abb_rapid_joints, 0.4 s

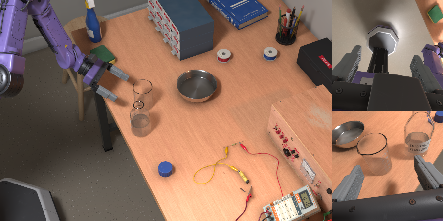R joints 129 -10 -11 125 -69 -57 8, 371 -471 94, 0 -89 -45, -100 0 0, 94. L joints 147 -15 35 32 51 -147 94, 489 -7 516, 0 0 -100, 0 -100 0, 94. Torso joints 737. Camera -813 -1133 1551, 60 24 -76, 35 -94 -2
T_ROB_R: MoveAbsJ [128.6,-10.3,-11.1,124.7,-69.5,-56.6,8.2], vmax, fine, tool0;
T_ROB_R: g_MoveTo 93.9;
T_ROB_L: MoveAbsJ [147.2,-14.9,35.5,32.5,51.1,-147.4,93.7], vmax, fine, tool0;
T_ROB_L: g_MoveTo 94.0;
Set_torso [736.6];

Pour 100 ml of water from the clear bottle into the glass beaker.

T_ROB_R: MoveAbsJ [135.8,-8.9,-14.8,139.9,-82.0,-58.3,19.9], vmax, fine, tool0;
T_ROB_L: MoveAbsJ [147.0,-15.0,35.5,32.0,51.3,-147.9,94.1], vmax, fine, tool0;
